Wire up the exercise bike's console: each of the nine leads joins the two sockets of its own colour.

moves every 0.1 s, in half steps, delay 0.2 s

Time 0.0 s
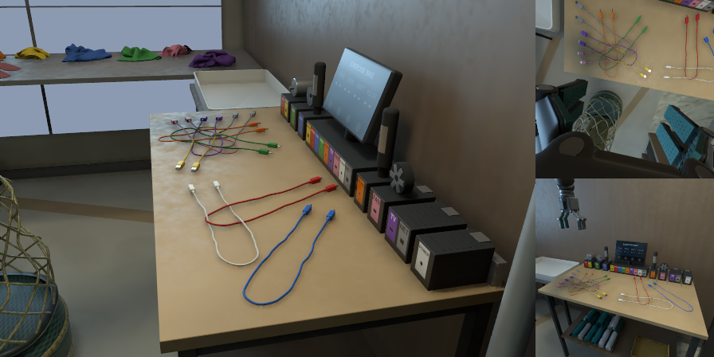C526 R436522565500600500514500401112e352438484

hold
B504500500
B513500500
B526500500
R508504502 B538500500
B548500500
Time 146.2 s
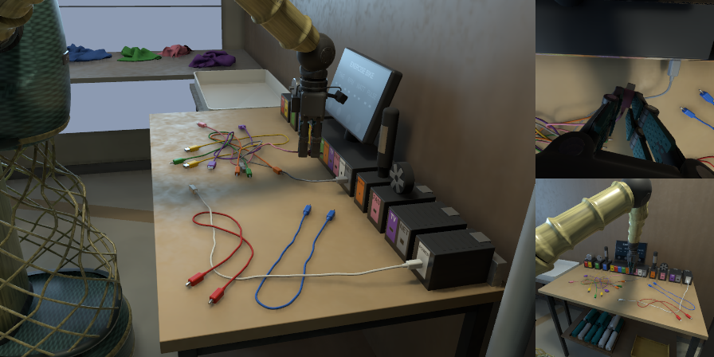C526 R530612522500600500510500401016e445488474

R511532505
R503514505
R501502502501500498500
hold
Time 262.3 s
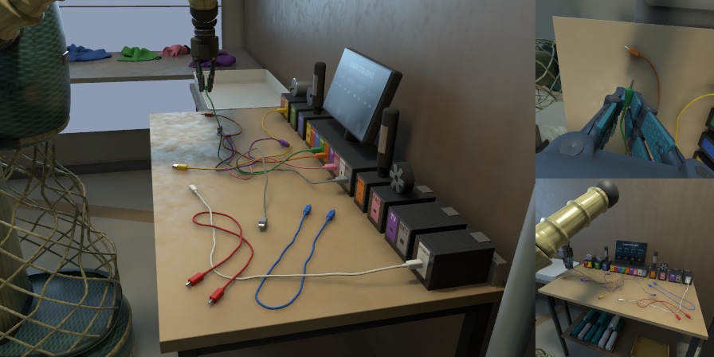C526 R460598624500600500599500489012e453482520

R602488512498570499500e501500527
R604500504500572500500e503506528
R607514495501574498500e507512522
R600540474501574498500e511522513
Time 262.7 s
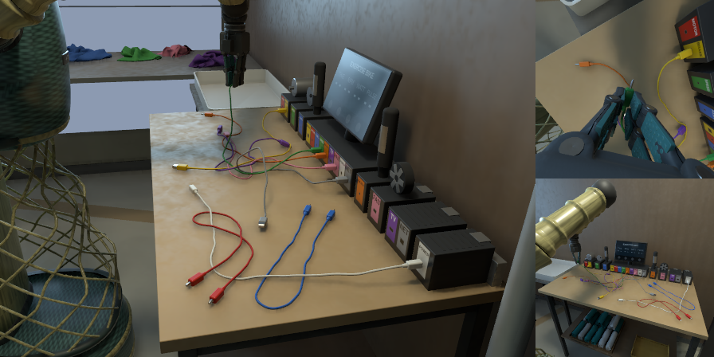C526 R482595627499600500580501440012e454483525

R590566457501570498500e515532506
R574580453499558498500e518540503
R562582458499546498500e519544505
R541574476499526498500
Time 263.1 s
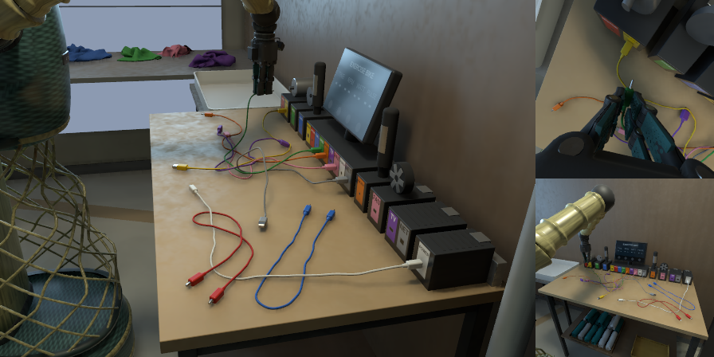C526 R503605620499600500539501408012e457490527

R524560494501510498500
R510536503
R501516502
R498506499
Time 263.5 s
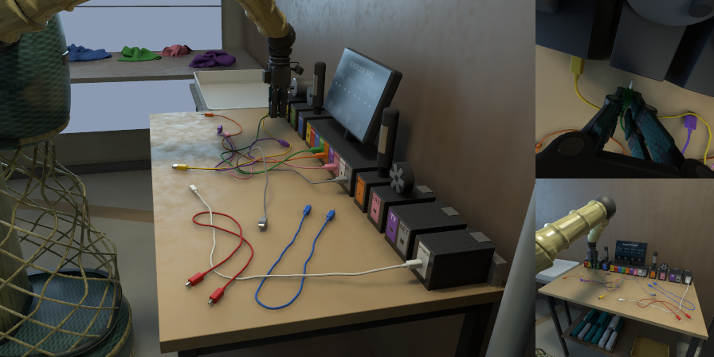C526 R512619616500600500522500402012e460498529

hold
hold
hold
hold
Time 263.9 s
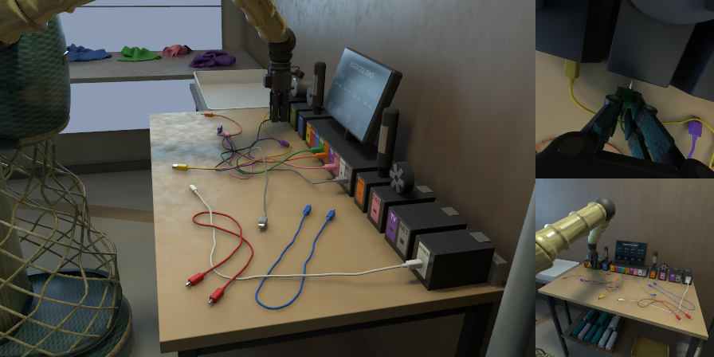C526 R512620616500600500522500403012e460498530

R502498501
R505500503
R507500504
R509500504
R512498503
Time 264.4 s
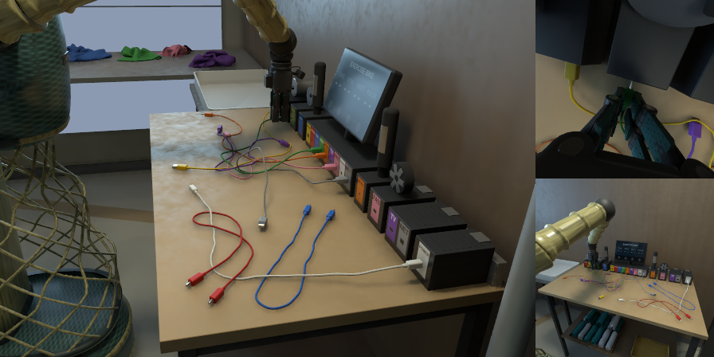C526 R513620617500600500522500403012e461499530

R512500503
R510500503
R506500502
hold
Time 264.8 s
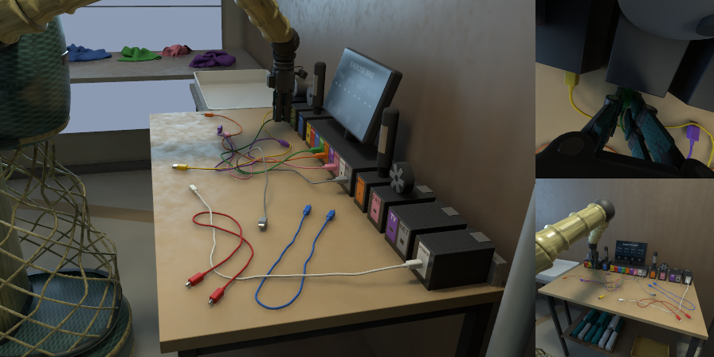C526 R515620617500600500523500403012e461499531

hold
R510500503
R517500505e506516502
R521500506
R523502506
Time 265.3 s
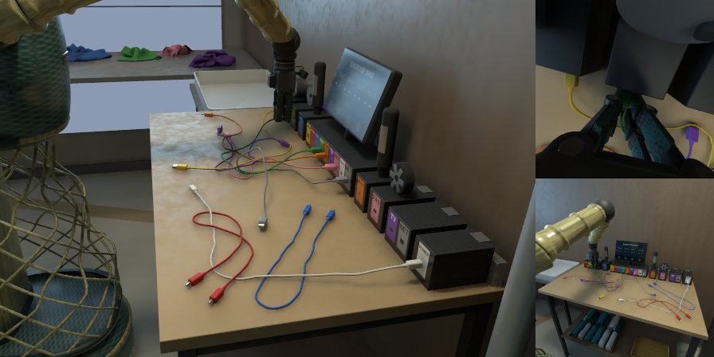C526 R516620617500600500523500403012e461501531

R519502505
R517502505
R508502502
R500502500
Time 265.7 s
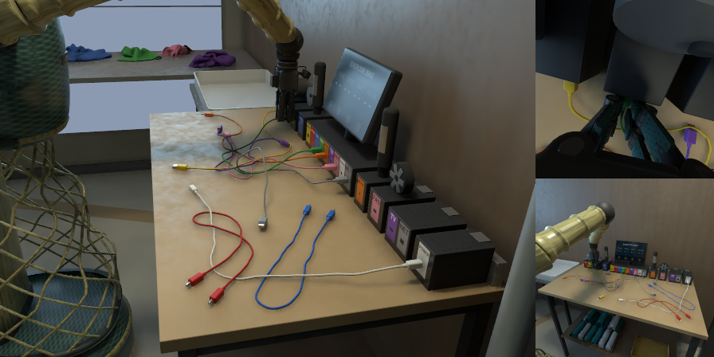C526 R517620618499600499523500403012e462502532

R498500499
R498500499
hold
hold
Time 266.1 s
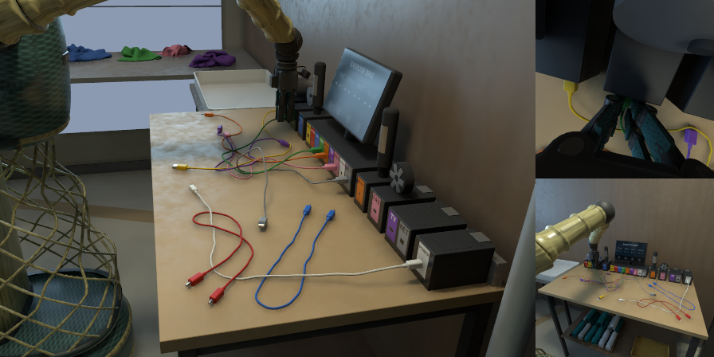C526 R517620618500600500523500403012e461501531

hold
R498500499500500500510
R498500499500500500509
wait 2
R500498500
